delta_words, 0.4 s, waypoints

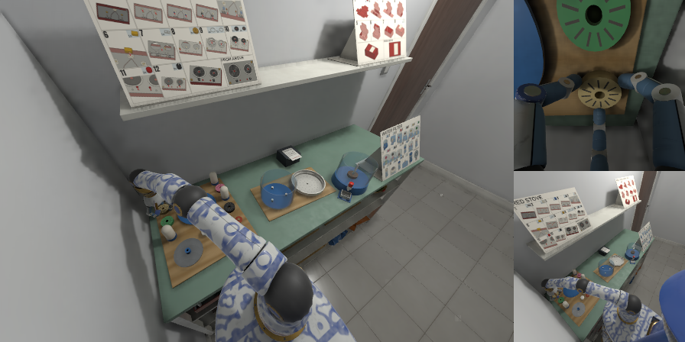R -476 735 499, -6 99 11, -100 -6 -1, 52, tips 0 -33 147, 30 17 147, -30 17 147. Base. Camera 1623, 0 69 73, 100 0 0

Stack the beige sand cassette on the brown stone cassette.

R down 2 tipaway 0 close 18t500508497i491495497m510494496 B500500500
